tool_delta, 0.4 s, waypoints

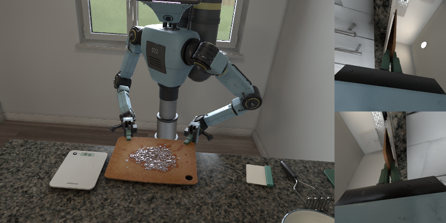R -149 693 993, 16 2 -99, 0 100 2, 6. L 128 694 983, -42 2 -91, 0 -100 -2, 6. Camera 715, 2 47 88, 100 -5 0

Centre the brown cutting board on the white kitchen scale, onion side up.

R563468515505500500494 L457530550497500501494
